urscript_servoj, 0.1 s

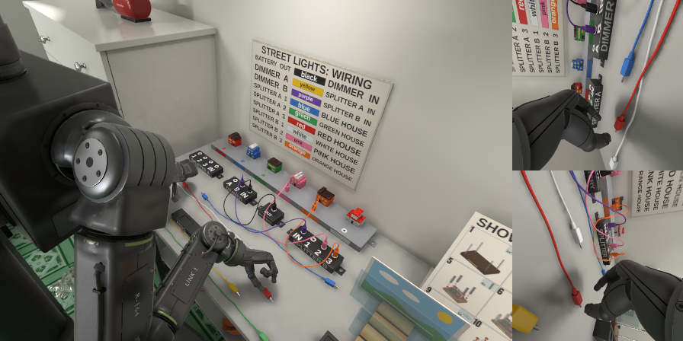R joints -35 14 -7 126 -46 -77 28, 262 -348 40, -21 -61 -76, 93 -36 3, 14, tips 12 21 105, 13 59 105, 5 37 63, -8 34 55, -18 33 50. L joints -1 6 -39 103 -43 -73 10, 446 106 45, 24 62 -75, -94 34 -2, 14, tips 13 -21 104, 12 -58 105, 6 -36 62, -8 -34 55, -18 -33 50. Torso joints 775. Base. Camera -92 -499 701, 68 39 -62, 53 -85 5
servoj([-0.6142, 0.2408, -0.1262, 2.1974, -0.8049, -1.3489, 0.4960]) # right
rq_move(210) # right
set_thumb([0.012, 0.021, 0.105]) # right
set_index([0.013, 0.059, 0.105]) # right
set_middle([0.005, 0.037, 0.063]) # right
set_ring([-0.008, 0.034, 0.055]) # right
set_little([-0.018, 0.033, 0.050]) # right
servoj([-0.0092, 0.1074, -0.6797, 1.8001, -0.7570, -1.2658, 0.1787]) # left
rq_move(211) # left
set_thumb([0.013, -0.021, 0.104]) # left
set_index([0.012, -0.058, 0.105]) # left
set_middle([0.006, -0.036, 0.062]) # left
set_ring([-0.008, -0.034, 0.055]) # left
set_little([-0.018, -0.033, 0.050]) # left
set_torso([0.775])
set_base([0.000, 0.000, 0.0000])

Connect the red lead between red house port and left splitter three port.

servoj([-0.6013, 0.1955, -0.1198, 2.1810, -0.8314, -1.3693, 0.4470]) # right
set_index([0.013, 0.058, 0.106]) # right
set_little([-0.017, 0.033, 0.050]) # right
servoj([-0.0030, 0.1019, -0.6834, 1.7702, -0.7604, -1.2634, 0.1797]) # left
rq_move(209) # left
set_thumb([0.013, -0.020, 0.104]) # left
set_base([0.000, 0.000, 0.0005])
